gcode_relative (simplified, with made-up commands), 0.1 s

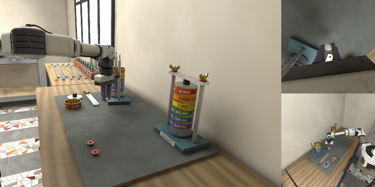R 738 25 935, 1 0 -100, -71 -70 -1, 22. Base. Camera 698 -916 1264, 21 93 -30, 98 -20 5

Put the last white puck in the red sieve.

G91 G1 X-21.9 Y5.3 Z0.4 A0.0 B0.0 C0.0 S0.3
